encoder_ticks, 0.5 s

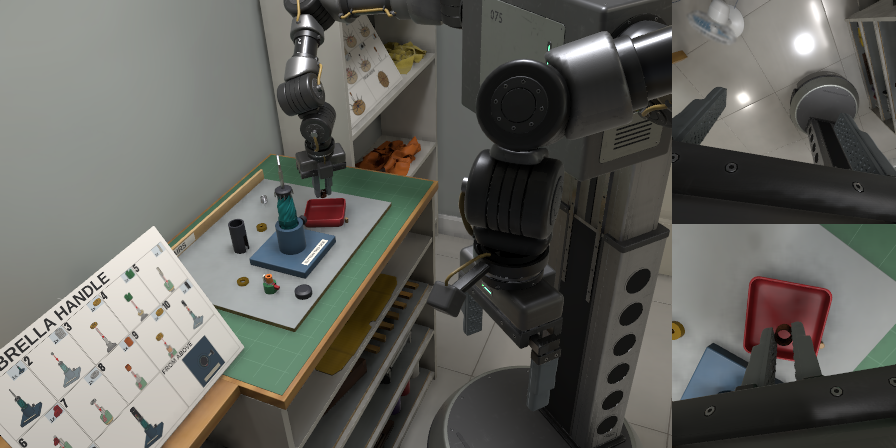R joints 84 58 -124 117 -66 -26 -118, 353 -449 92, -2 -21 -98, -100 8 0, 17. L joints -36 130 29 112 -65 24 140, 453 441 382, 0 0 -100, 0 -100 0, 110. Torso joints 841. Base. Camera 757 845 902, -26 -79 -56, -92 37 -10
2999,2713,633,3377,1295,1753,703,17,1642,3531,2381,3326,1312,2323,3644,110,841,0,0,2048

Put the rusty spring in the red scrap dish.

2976,2711,637,3360,1316,1742,686,13,1642,3532,2381,3326,1313,2323,3644,110,841,0,0,2048
